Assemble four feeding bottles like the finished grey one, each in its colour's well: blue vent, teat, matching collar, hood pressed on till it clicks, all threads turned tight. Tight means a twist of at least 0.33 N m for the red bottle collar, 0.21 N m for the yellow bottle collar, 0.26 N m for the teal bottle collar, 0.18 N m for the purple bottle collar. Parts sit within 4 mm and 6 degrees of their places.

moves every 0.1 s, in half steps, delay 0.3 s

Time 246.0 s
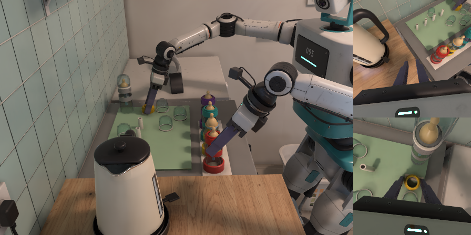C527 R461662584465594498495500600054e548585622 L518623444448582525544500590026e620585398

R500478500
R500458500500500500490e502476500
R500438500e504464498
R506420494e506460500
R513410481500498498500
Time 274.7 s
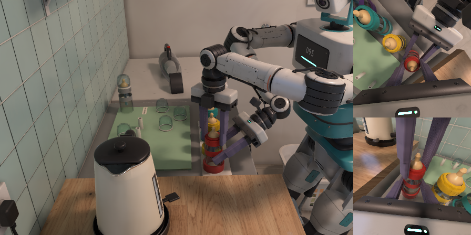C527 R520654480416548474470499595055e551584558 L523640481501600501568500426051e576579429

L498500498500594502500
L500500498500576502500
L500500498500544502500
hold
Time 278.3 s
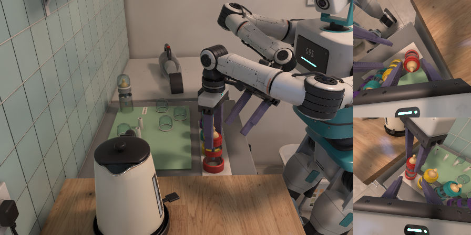C527 R542634494442574464446499584068e547568580 L522640481500600500457500410066e576581429

R467480604530456468500 L500460502500416500500e502468506
R455500600529442477500 L500452500500400500500
R452508591525426485500 L500450500500396498500
R458508578524412491500 L506456506500394498500
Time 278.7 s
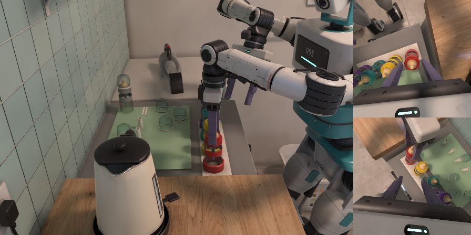C527 R542621515478594474422499562068e549564607 L522634481500600500498500400066e577577429

R463508570522402495500 L517470521502392496500
R467506562520396501500 L528486533506392494500
R467506556516394505500 L534500542510392494500e510488492
R468506550514392507500 L536508548512392495500e515490483
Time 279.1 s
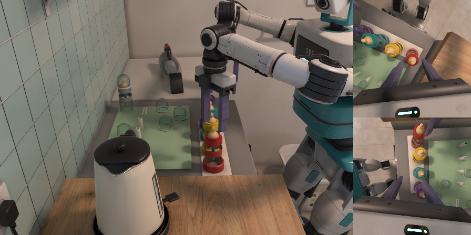C527 R533622533500599485400500502068e548572615 L524625483501600501571500429066e577571431

R470506546512390507500e500500502 L539510552514392499500e517490481
R476512537510390507500e504490506 L541510554514396501500
R485526525504392508500e505500514 L543510558516400503500
R493538512502394504500 L543512564516404507500
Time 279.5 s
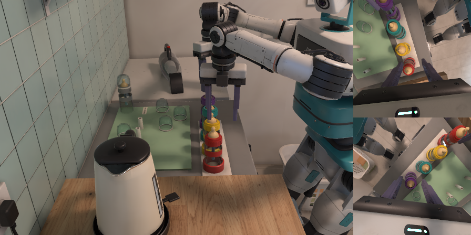C527 R526624545503600497430500428068e548574616 L532626493499600510600501503066e580569429

R496542504500396502500 L542516570519412511500e518454505
R498540500500400500500 L536524576521424519500e519426525
R500536500500410500500 L518534581525444529500e506442536
R502530500500422500500 L500544584528464537500
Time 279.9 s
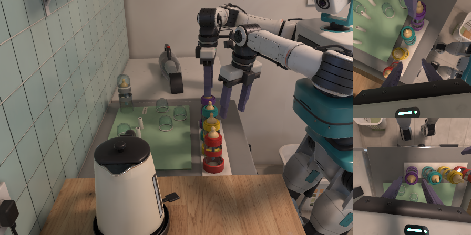C527 R524631548500600500504500400068e548577618 L541629507483597516573501568066e583563427

R500522500500444500500 L486548579526474541500
R500516500500464500500 L478548573524478541500
R500508500500480500500 L472546572522480545500
R500504500500492500500 L468546572522478549500
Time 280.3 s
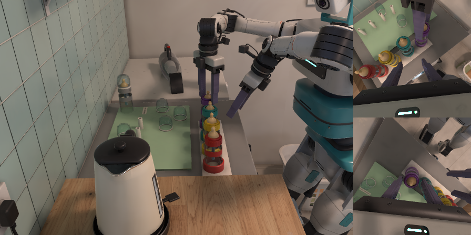C527 R524638548500600500558500418068e547582618 L542638524453585523546502589066e580555438

L467542570520478547500
L467536562516480543500e456592626
L460526548512484533500e477568597
L448516533507488522500
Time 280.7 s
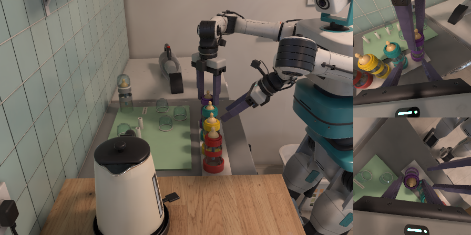C527 R524639548500600500565500424068e547583618 L536649539425561525532501595066e565571461

L443510519503492510500
L451506513500496504500
L462504508
L474502505
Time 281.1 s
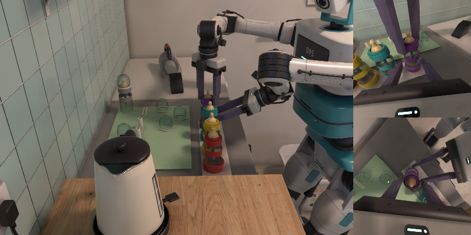C527 R524639548500600500565500424068e547582618 L528653547414546520523500597066e562580474

L484502501
L494500500
hold
hold
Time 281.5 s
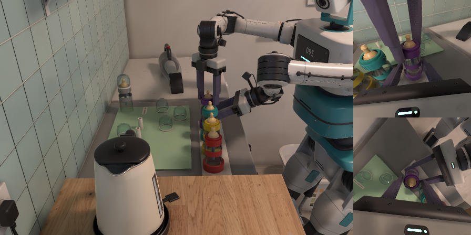C527 R524639548500600500565500424068e547582618 L520654549413545520522500598066e562582475

R500500500500500500477 L500500500500500500479
hold
hold
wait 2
R500500502500530500500
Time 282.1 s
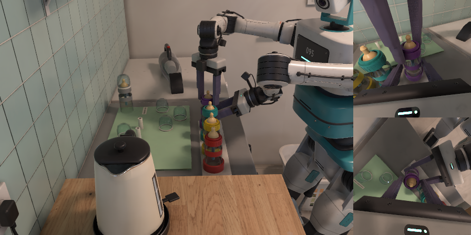C527 R524639548500600500565500424057e547582618 L520654549413545520522500598066e562582475

R500500502502576500500
R500500500502606500490
R500502500502614500500
R500500502502616500500e502486500
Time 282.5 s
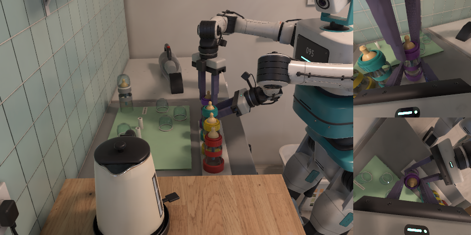C527 R524639548500600500551500414052e547582619 L520654549413545520522500597054e562582475

R500500502502616500500
R500500502502614500500
R500500502502614500500
R500500502502616500500
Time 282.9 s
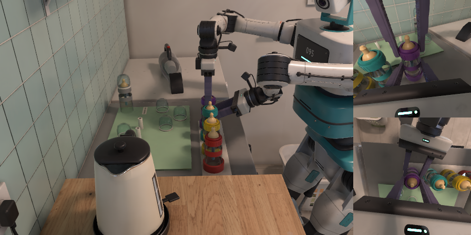C527 R524639548500600500468500405052e548580619 L520654549413545520522499597054e562582474

R500500500502616500500e502486498
R500500500502614500500
R500500500502614500500
R500500502502616500500
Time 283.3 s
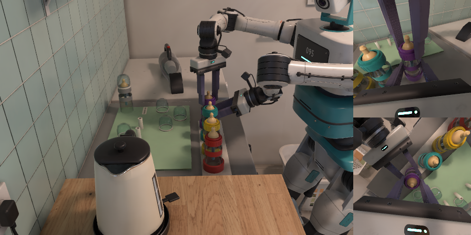C527 R524639548500600499407500464052e548579619 L520654549413546520522499598054e562582474

R500500502502616500500
R500500502502614500500e502484496
R500500500502614500500
R500500500502616500500
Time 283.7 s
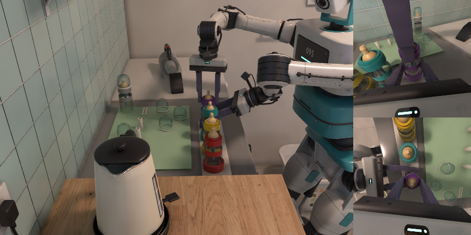C527 R524639548500600500407500538052e548577619 L520654549413546520522499598054e562582474

R500500502502616500500
R500500502500614500500
R500500502500614500500e504484498
R500500500502616500500
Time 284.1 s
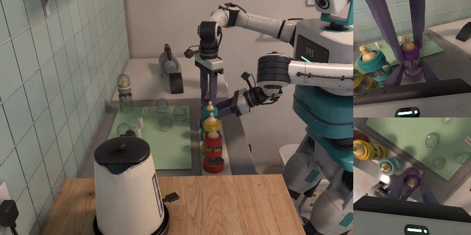C527 R524639548500600500480500598052e549574619 L520654549413546520522499598054e562582474

R500500500502616498500
R500500500500614500500
R500500502500614500512
R500500502502584500500
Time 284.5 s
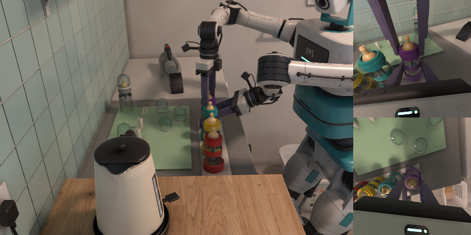C527 R524639548500600500553500585052e550572619 L520654549413546520522500597054e562582474

R500500500502538500500
hold
hold
R500500500
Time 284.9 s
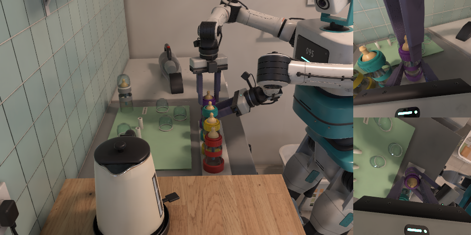C527 R524639548500600500598500520052e550570618 L520654549413545520522500597054e562582474

hold
R500500500500470500500e500498500
R500500500500424498500
R500500500500396498500
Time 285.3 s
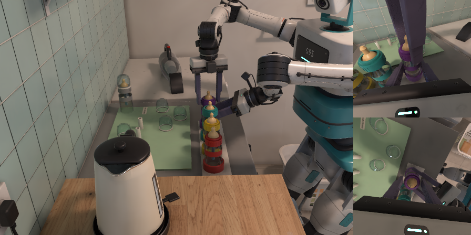C527 R524639548500600501598500519064e550570618 L520654549413545520522499598054e562582474

R500502500500390500500
R500500498498388500500
R500500500500386500500
R500500500500388500500e498508500
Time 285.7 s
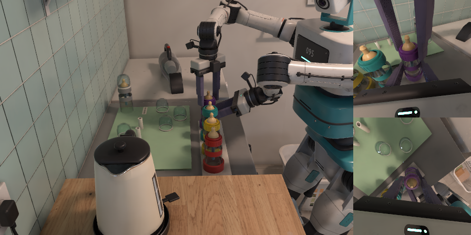C527 R524640548500600501564499577064e549572618 L520654549413545520522499598054e562582474

R500500498500388500500
R500500500500388500500
R500500500500388500500
R500500500500388498500
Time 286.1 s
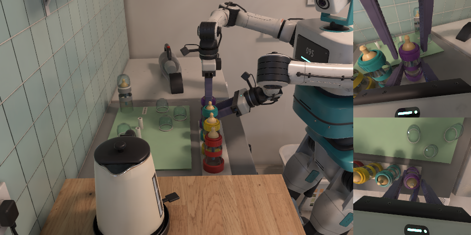C527 R524639548500600501484499599064e549574619 L520654549413545520522499598054e562582474

R500500500500388498500e498506498
R500500500500388500500
R500500500498386500500
R500500500500386500500
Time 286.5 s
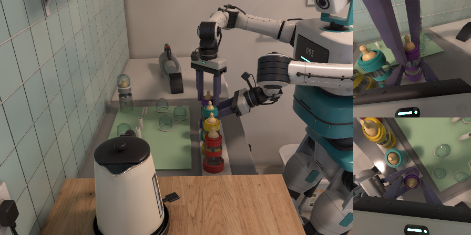C527 R524640548500600501415500553064e548577619 L520654549413545520522499598054e562582474

R500500500500388500500
R500500498500388498500e498506496
R500500500500388498500
R500500500500388500500
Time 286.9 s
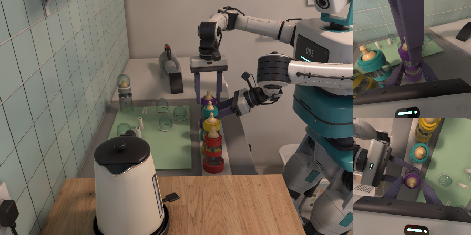C527 R524639548500600500402500480064e548579619 L520654549413545520522499598054e562582475

R500500500500388500480
R500500500500418500500
R500500500500464500500
hold
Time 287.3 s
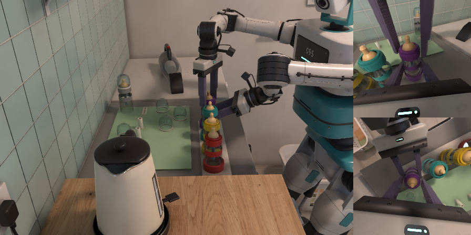C527 R524639548500600500460500408064e548581619 L520654549413545520522499598054e562582474

hold
hold
hold
R500500500502530500500
